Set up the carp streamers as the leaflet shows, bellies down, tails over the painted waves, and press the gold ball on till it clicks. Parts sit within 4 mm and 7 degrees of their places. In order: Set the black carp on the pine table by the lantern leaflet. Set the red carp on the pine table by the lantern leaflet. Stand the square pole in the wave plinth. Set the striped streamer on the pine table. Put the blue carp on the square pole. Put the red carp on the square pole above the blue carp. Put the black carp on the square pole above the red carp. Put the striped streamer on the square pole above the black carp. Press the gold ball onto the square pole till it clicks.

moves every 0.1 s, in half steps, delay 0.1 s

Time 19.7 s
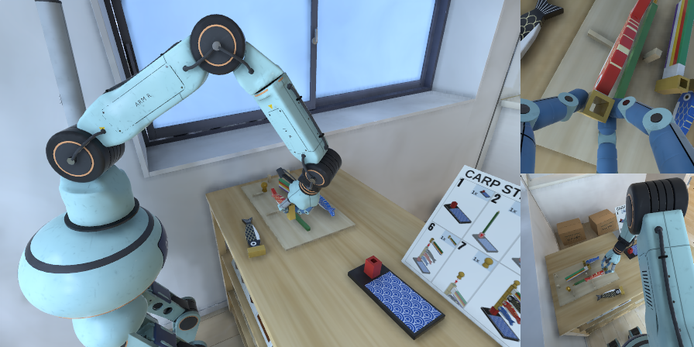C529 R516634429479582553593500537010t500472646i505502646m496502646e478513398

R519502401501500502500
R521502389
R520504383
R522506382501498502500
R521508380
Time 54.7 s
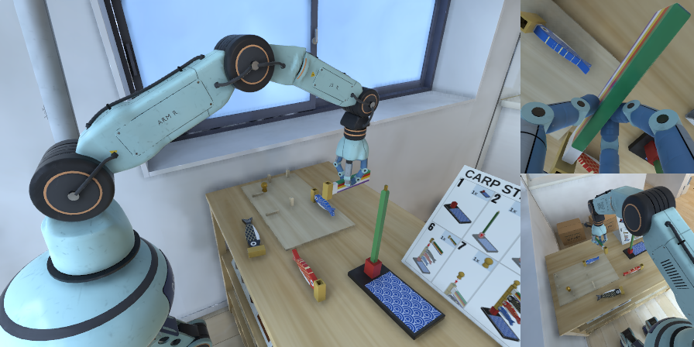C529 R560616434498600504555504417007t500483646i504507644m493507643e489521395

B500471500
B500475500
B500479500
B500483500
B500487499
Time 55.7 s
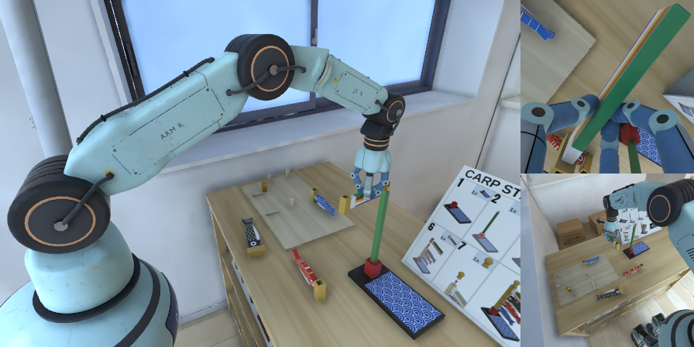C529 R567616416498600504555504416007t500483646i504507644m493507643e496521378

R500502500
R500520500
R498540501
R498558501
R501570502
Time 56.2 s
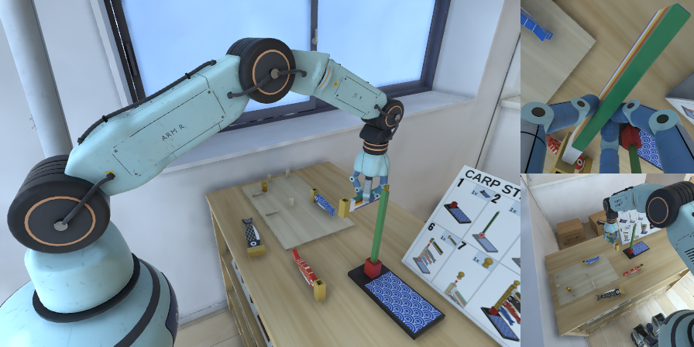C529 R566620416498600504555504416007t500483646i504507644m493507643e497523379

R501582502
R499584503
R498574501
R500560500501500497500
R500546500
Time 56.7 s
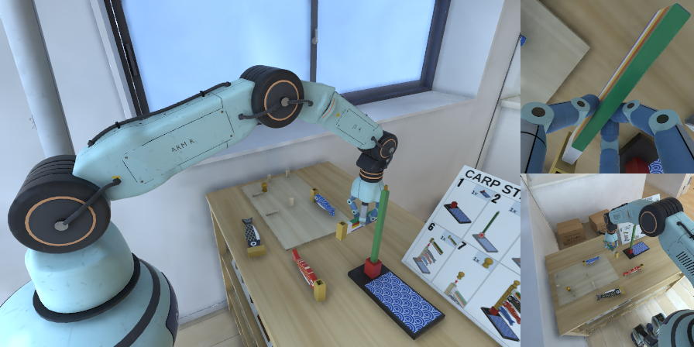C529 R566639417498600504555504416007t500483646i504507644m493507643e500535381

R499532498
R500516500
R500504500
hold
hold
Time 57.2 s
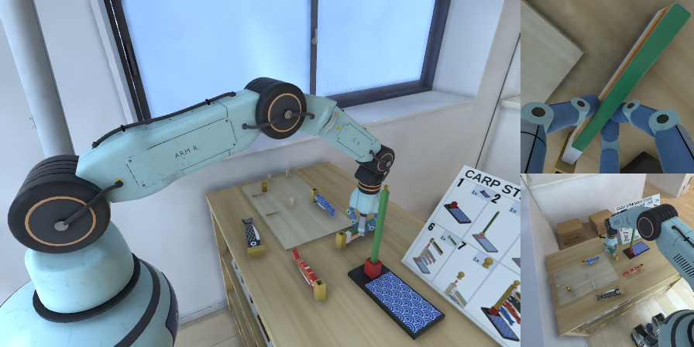C529 R566648417499600504555504416007t500483646i504507644m493507643e501540381

hold
R500502500
R499504503
R499506503501498502500
R500500500500500500500
hold
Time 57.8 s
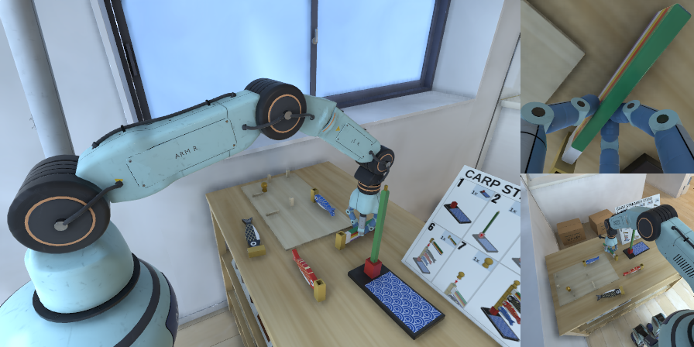C529 R566648417498600504555505417007t500483646i504507644m493507643e501541381

R500500500500500500500
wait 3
Rt500524487i478483480m520485483
R498500501t500512495i489491492m510492493
Rt500499500i500500501m500500501
Rt500498500i502501500m498501500
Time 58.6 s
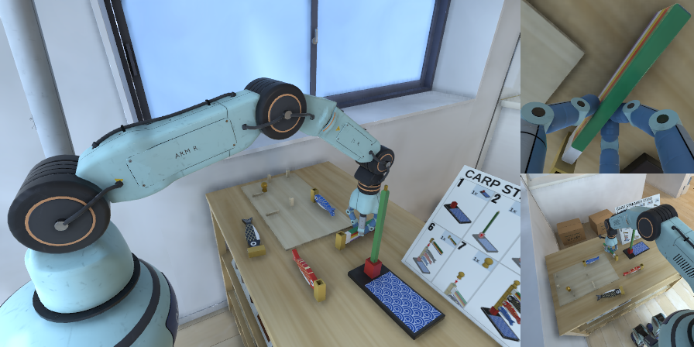C529 R566648417499600504555504417007t500483646i504507644m493507643e501540381

Rt500496500i504502500m497502500
Rt500489500i515507501m489506501
Rt500481500i523509502m483508503
Rt500488500m483507503
Rt500496500i512504501
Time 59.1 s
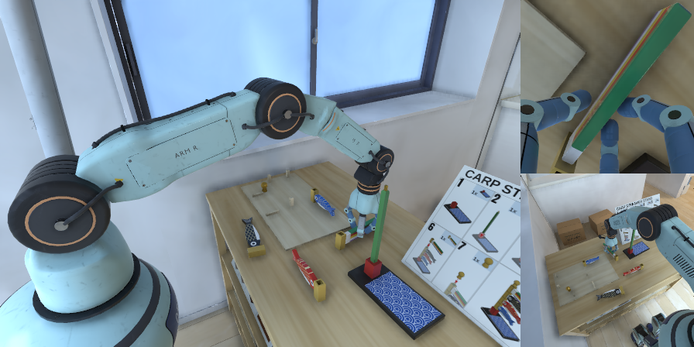C529 R566648417499600504555504417032t500470646i517513646m483512645e501540381

Rm494502501
Ri502500500m497501500
hold
hold
hold
R500476500m499500500
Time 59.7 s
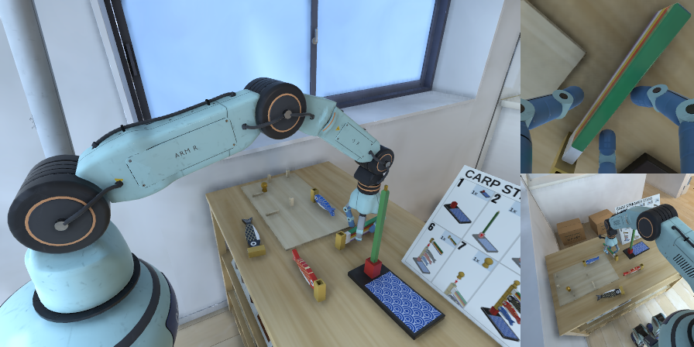C529 R566648417499600504555504417051t500466646i529517646m471517646e501540381

R501452502500498500500
R500434504504492498500
R495434509510484498500
R489444524517472495500
R481460538523460493500
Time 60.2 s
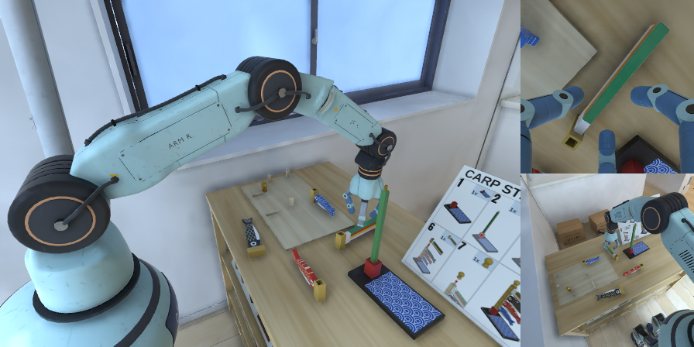C529 R565635419500600509562507422052t500466646i529517646m471517646e499530380

R477470549527454491500
R475478554527454491500
R472482557528454490500
R473482559528452490500
R473486559528452490500
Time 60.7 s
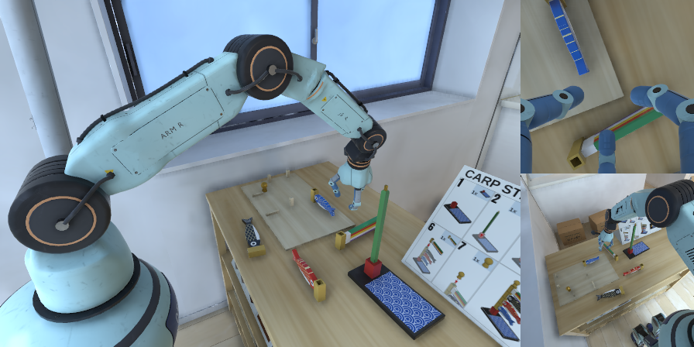C529 R558627434499594533589515458052t500466646i529517646m470517646e495521379

R474488561528454490500
R472492562528454490500
R472494562528452490500
R472498562528452490500
R475500558528456490500
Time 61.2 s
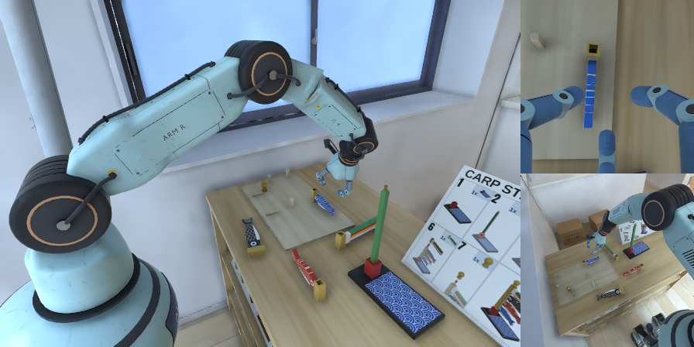C529 R551624451488584553599511504052t500466646i529517646m470517646e495524382

R480506550525460492500
R483510542521466493500
R486516530516476496500
R491518519512484497500
R496512510506492498500
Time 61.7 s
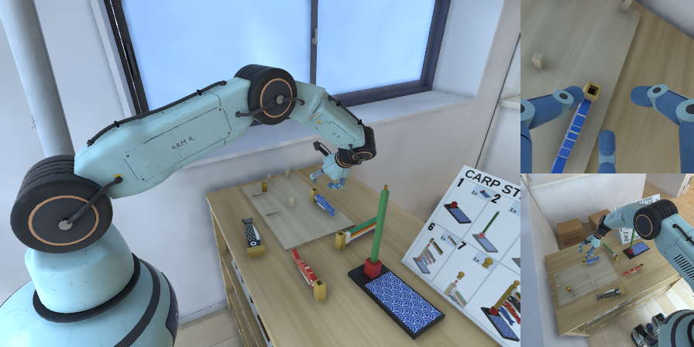C529 R545627462475574563593501536052t500466646i529517646m470517646e497534385

hold
hold
R500500500
Rt500496500i491495500m509495500
Ri493496502m507496502
Ri493496502m507496502
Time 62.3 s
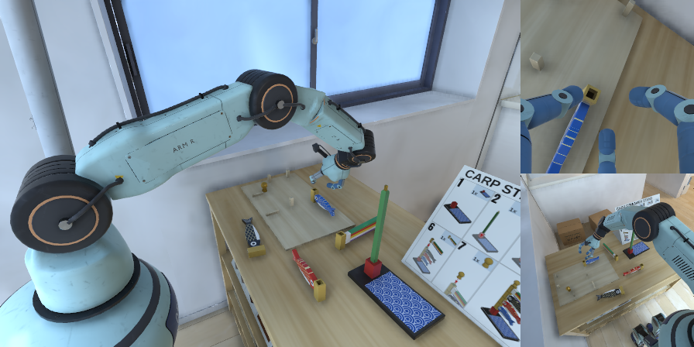C529 R545628463474573563593500538048t500464646i526515647m474515647e498537386

Ri492495501m508496501
Ri490494499m510495499
Ri491494498m510495498
hold
hold
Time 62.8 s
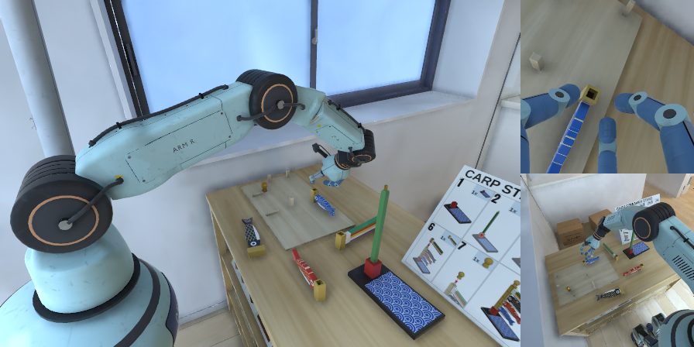C529 R545628463474573563593500538031t500462646i514508647m486508647e498537386

hold
hold
R498516505
R494534511
R492548516
R494552518502500499500
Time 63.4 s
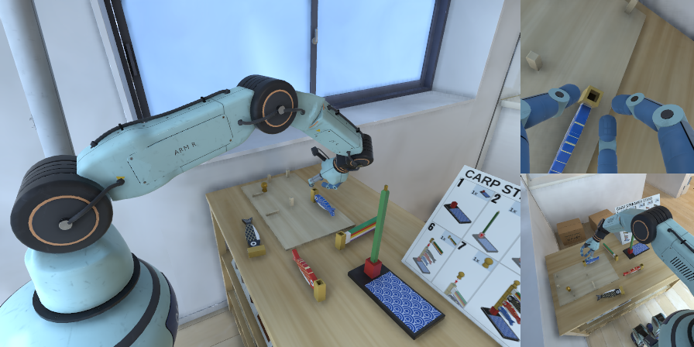C529 R544633465474573563593500538028t500462646i512507647m488507646e498540387

R495550515
R495546513
R494536511
R495526509
R497514503
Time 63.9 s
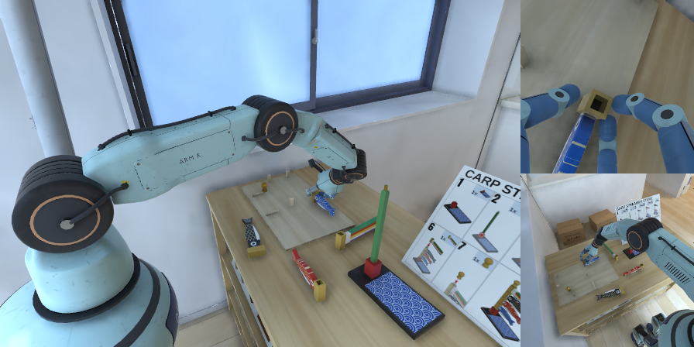C529 R543644469474573563593500538028t500462646i512507647m488507646e498550390

hold
hold
Rt500505500i495498500m504497500
hold
Rt500505500i495497500m504497500
Rt500505500i495497500m505497500
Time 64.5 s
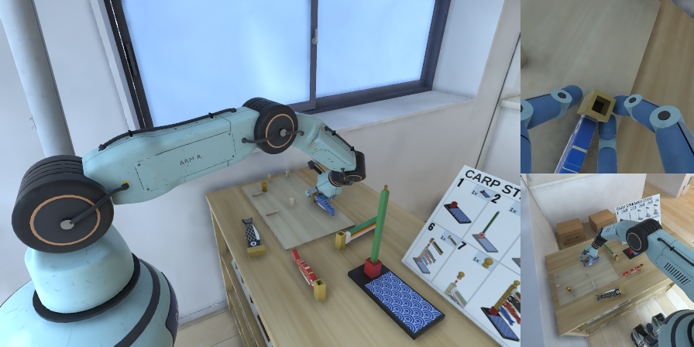C529 R543645469474573563593500538022t500466646i509506647m490506647e498552390

Rt500505500i499499499
Rt500505500m505497499
Rt500504499i493495496m507495496
Rt500514494i480488487m518488486
Rt500523489i470482476m528482475
R500500500t500526487i469481472m531482471
Ri469482472
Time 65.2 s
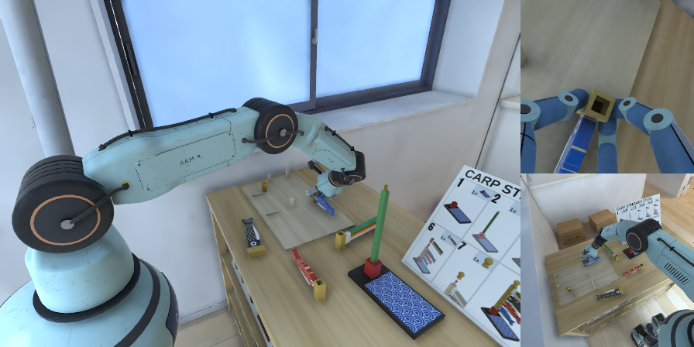C529 R543645469474573563593500538011t500472646i505503646m495503647e498552390

R500498500
Rt500525488
R502496499
hold
R500496500
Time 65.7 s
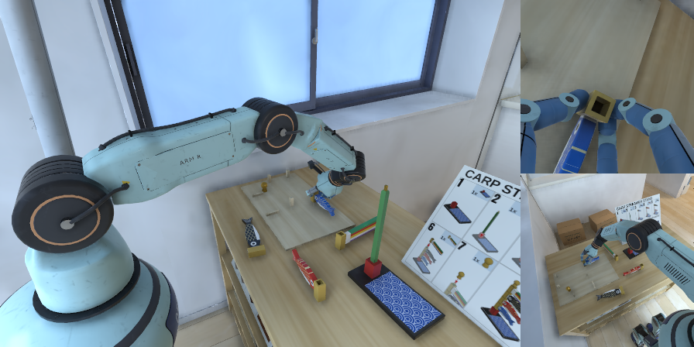C529 R543645469474573563593500538010t500472646i504503646m495503646e498551390

R499494498
R499492498
R502488499
R502480499
R500472500
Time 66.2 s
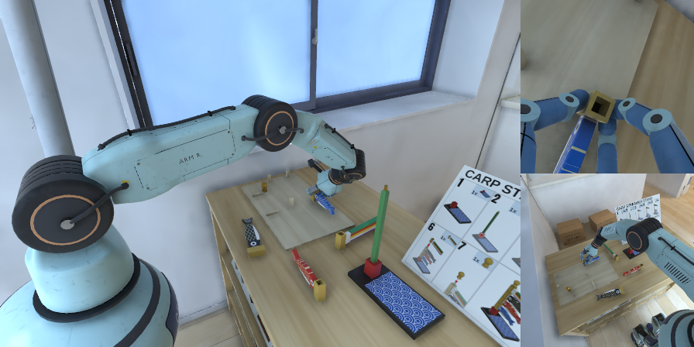C529 R543644469474573563593500538010t500472646i504503646m495503646e498550390

R500466500
R500464500
R500468500
R500478500
R498490501
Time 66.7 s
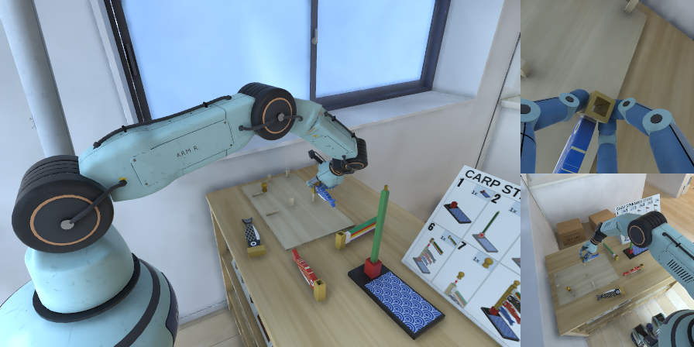C529 R543636469475573564593500538010t500472646i504503646m495503646e497543389

hold
R500500500
hold
hold
R509482485
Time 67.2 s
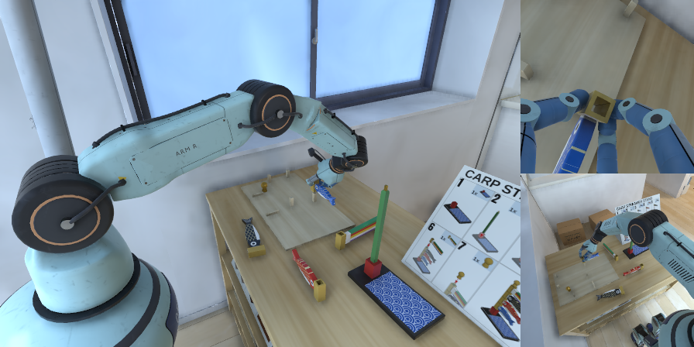C529 R543634469474573563593500538010t500472646i504503646m495503646e497542389

R520464470498498501500
R530448453
R534440442500498500500
R540426429499498498500
R542418419497498499500
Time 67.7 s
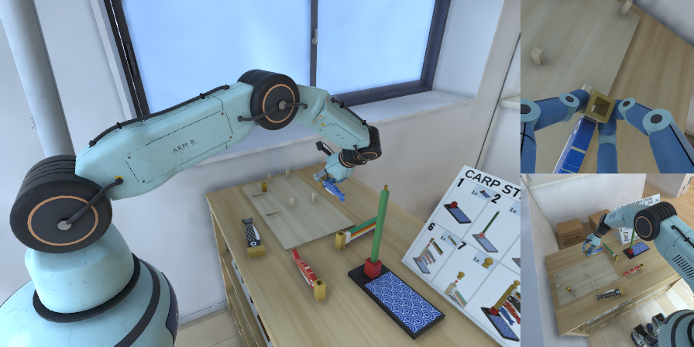C529 R548624460474573563592500539010t500472646i504503646m495503646e499536384

R541416411
R541416407498496501500
R538418406
R536422405
R532422402499498498500
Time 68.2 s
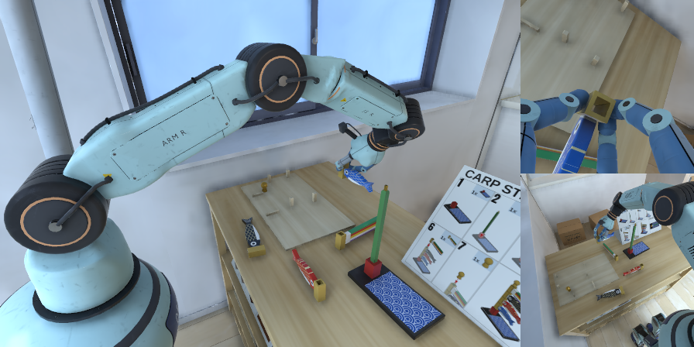C529 R558604439473574562592500540010t500472646i504503646m495503646e500523370

R530424401497496499500
R528428397
R527432393498496501500
R523436390
R519442390
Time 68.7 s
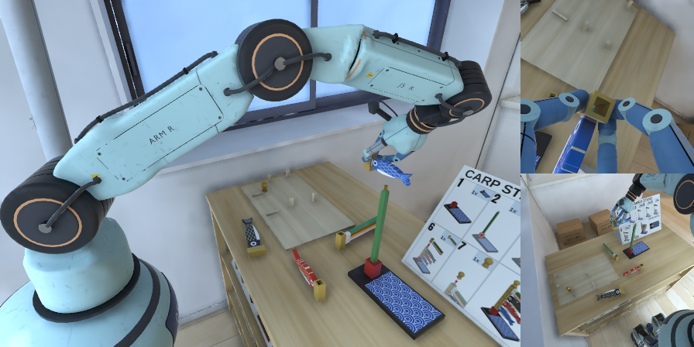C529 R567581408473575560591499542010t500472646i504503646m495503646e501517356

R515448387498496501500
R513458386497496499500
R507476397
R503490410500498500500
R500512439498498501500
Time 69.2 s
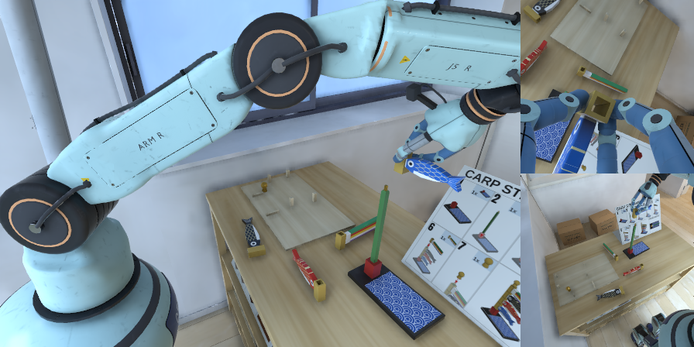C529 R571569379472576559590499544010t500472646i504503646m495503646e502516342

R500526463
R498520486
R500508496
hold
hold
